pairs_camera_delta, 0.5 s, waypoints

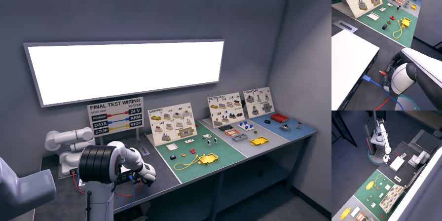R -154 441 1142, -33 82 47, 84 3 54, 0, tips 26 52 155, 27 78 156, 10 64 89, -14 61 79, -31 60 72. Base. Camera 921, 2 -91 -42

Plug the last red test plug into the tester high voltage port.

position x=-14 y=-13 z=+26 rotation rx=+0.2 ry=-0.2 rz=+0.0 grip=+1 thumb thumb_x=+2 thumb_y=+8 thumb_z=-4 index index_x=+1 index_y=-7 index_z=-4 middle middle_x=+0 middle_y=+0 middle_z=-1 ring ring_x=-1 ring_y=+0 ring_z=+0 little little_x=+1 little_y=-1 little_z=+0 | base forward=+0 left=+0 turn_left=+0.0
